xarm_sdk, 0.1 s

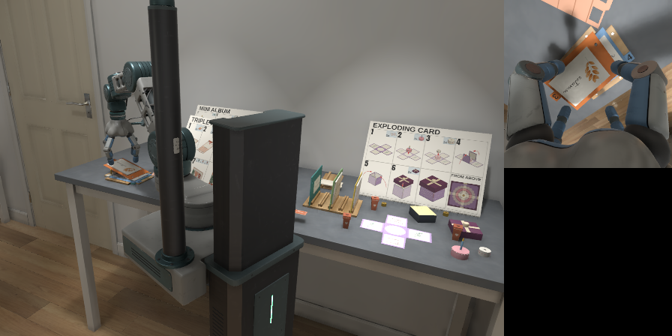R 685 -82 91, 2 -3 -100, -38 93 -3, 110, tips 0 -65 158, 64 0 158, 0 64 157, -64 0 158. Base. Camera -678 553 557, 66 -68 -33, -71 -70 3
arm.set_servo_cartesian([685.3, -82.4, 91.0, -178.0, 0.4, -157.8])
arm.set_gripper_position(583)
arm.move_thumb(0.0, -64.7, 157.6)
arm.move_index(63.9, 0.0, 157.6)
arm.move_middle(0.0, 64.3, 157.4)
arm.move_ring(-64.0, 0.0, 157.7)
base.move(0.0, 0.0, 0.0)

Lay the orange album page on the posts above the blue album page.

arm.set_servo_cartesian([686.1, -87.2, 90.3, -180.1, 0.0, -159.8])
arm.set_gripper_position(585)
arm.move_thumb(0.0, -64.9, 157.6)
arm.move_index(64.3, 0.0, 157.6)
arm.move_middle(0.0, 64.6, 157.4)
arm.move_ring(-64.3, 0.0, 157.7)
